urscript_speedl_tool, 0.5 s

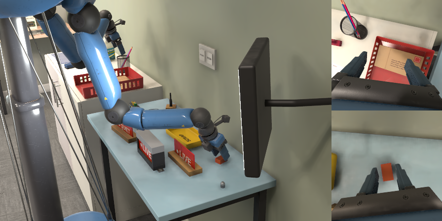R 180 790 1427, 38 87 33, 65 0 -76, 43. L -302 564 2334, 22 90 37, 49 22 -84, 94. Base. Camera 824, -2 38 92, 100 5 0

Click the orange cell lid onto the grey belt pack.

speedl(in_tool([-0.007, 0.000, 0.022, 0.00, 0.02, 0.00]), a=5) # right
rq_move(138) # right
speedl(in_tool([0.000, 0.000, 0.000, 0.00, 0.00, 0.00]), a=5) # left
rq_move(0) # left
set_base([0.000, 0.000, 0.000])
